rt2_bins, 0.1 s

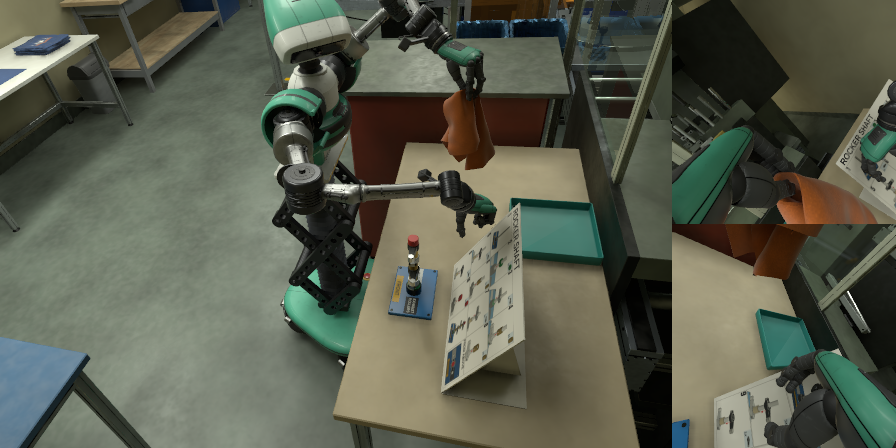R 517 -347 1070, -1 0 -100, 63 78 0, 44, tips 15 17 124, 24 77 125, 6 77 125, -10 40 66, -21 40 59. L 488 -161 1351, 30 -18 -94, -82 46 -34, 0, tips 13 -39 126, 25 -48 125, 5 -51 127, -10 -43 56, -22 -42 51. Base. Camera 501 -1286 1922, -26 70 -66, 96 25 -12

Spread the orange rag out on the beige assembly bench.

0 128 128 128 128 128 128 138 128 128 128 128 128 128 128 128 128 128 128 128 128 128 128 128 128 128 128 128 128 255 128 128 128 128 128 128 128 128 128 128 128 128 128 128 128 128 128 128
